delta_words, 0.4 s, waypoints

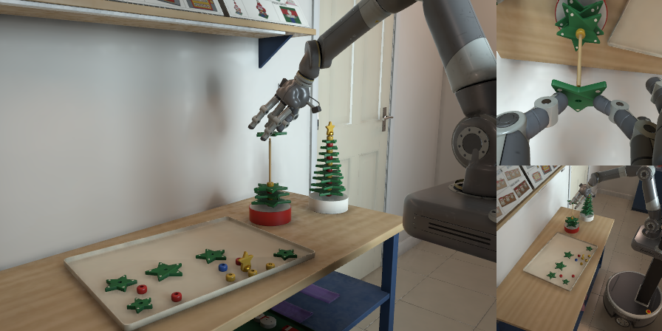R 93 149 1404, -43 83 36, -64 0 -77, 33, tips 0 -27 176, 30 94 176, 0 29 178, -30 94 176. Base. Camera 482, 0 20 98, 100 1 0

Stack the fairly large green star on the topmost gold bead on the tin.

R down 16 tipaway 0 close 15t500510497i500500500m500484495r500500501 B500500500
